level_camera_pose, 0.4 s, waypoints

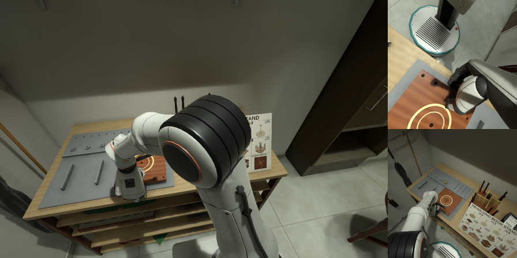R -248 706 403, -17 80 57, 10 59 -80, 41, tips 21 35 177, 34 97 178, 9 98 178, -14 57 94, -31 56 84. Base. Camera 1568, 0 67 74, 100 0 0
R438676351483580557510559420041t500500500i500500500m500500500r500500500l500500500 B500500500

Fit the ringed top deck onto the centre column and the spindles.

R438677351482580557510559420044i500504500l501500499
